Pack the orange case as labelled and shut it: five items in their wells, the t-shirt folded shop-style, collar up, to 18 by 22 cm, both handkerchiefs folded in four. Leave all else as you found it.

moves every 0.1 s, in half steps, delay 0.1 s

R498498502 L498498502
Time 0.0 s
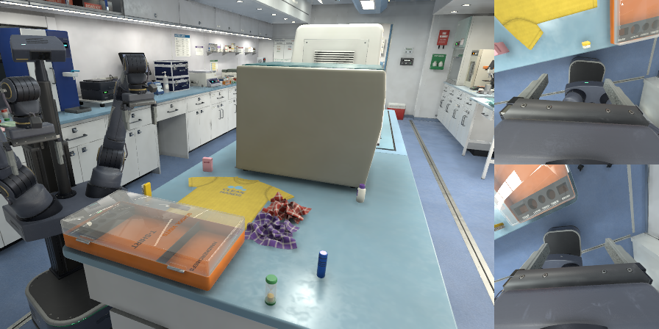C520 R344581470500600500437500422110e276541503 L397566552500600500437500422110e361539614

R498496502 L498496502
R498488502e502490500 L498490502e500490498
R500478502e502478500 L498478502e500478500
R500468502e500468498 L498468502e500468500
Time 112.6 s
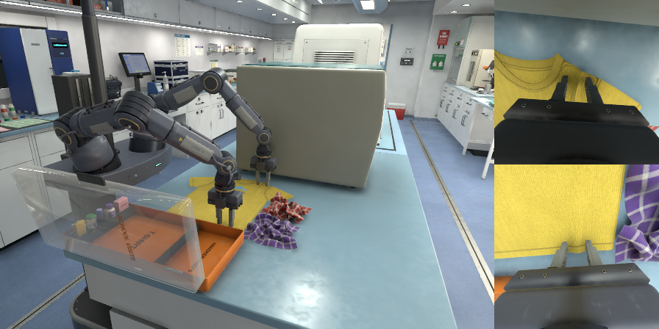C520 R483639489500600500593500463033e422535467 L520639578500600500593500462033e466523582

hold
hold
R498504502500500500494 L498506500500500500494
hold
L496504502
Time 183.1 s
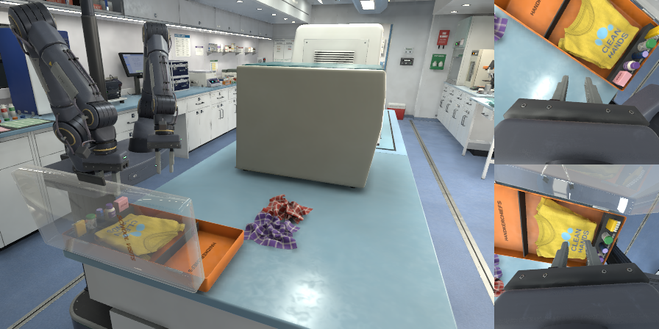C520 R402594457500600498400500503032e354479483 L433595508505594467402499483031e411481575

R526482506504478500500 L565490550506468500500
R528482506502474500500 L563492546506468500500
R532482504500470500500 L561492544504468500500
R534482504500470500500 L563492542504468502500
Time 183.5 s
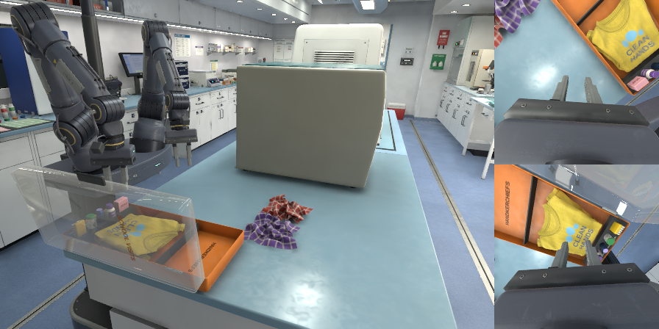C520 R409591458500600500401500483032e357479482 L447594518512596473409500459031e410480578

R538484506500468498500 L567494542504466502500
R540486507500468500500 L565494542504468502500
R542486505500468500500 L565494542504468502500
R546486505500468500500 L569496543504466502500
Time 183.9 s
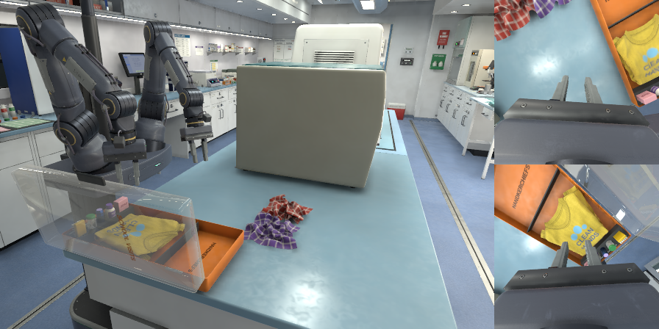C520 R418588458500600500408500460032e361480481 L462592527515597479422499438031e413481579

R548488507500468498500 L569496541504468502500
R548490507500468500500 L567496540504470502500
R546490507500472500500 L562496538504472502500
R538492506500478500500 L550498531504476502500
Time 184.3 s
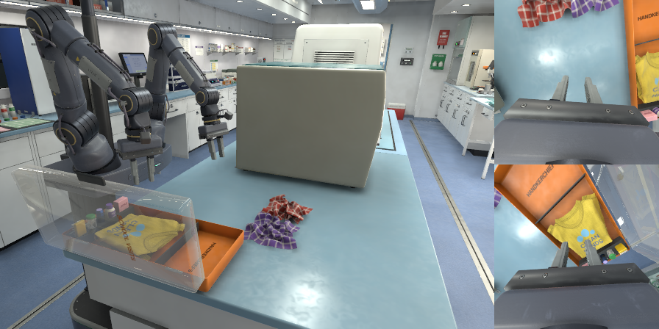C520 R428586459499600500420500440032e368481480 L477592535517598486438500422031e418483577

R530494506500482498500 L538498525502480500500
R520496503500486498500 L527498516502488500500
L513498509502494500500
L504498504500498500500
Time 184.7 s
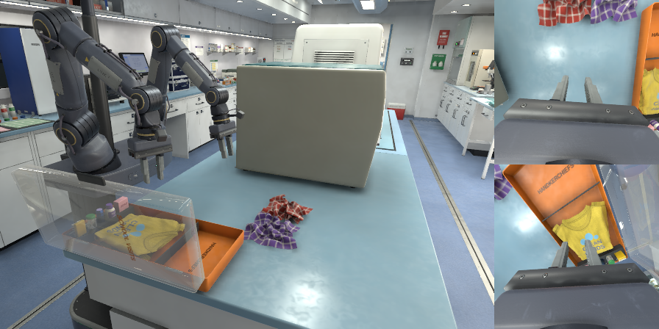C520 R433585460500600501427500432032e372482480 L483592538517598490446501416031e421484575

R498500502 Le496502494
hold
hold
L500500502
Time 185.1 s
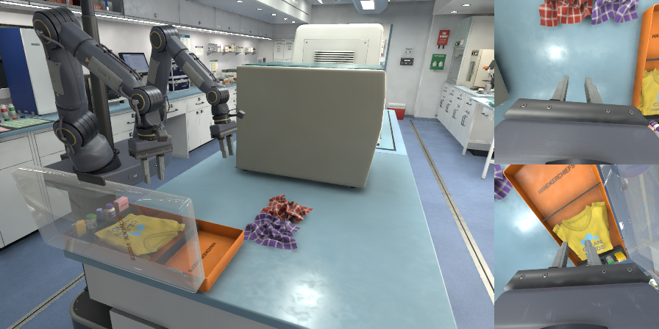C520 R433585460500600501427500432032e372482480 L483592538518598489446500416031e420484574

hold
hold
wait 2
B496500500
B483500500
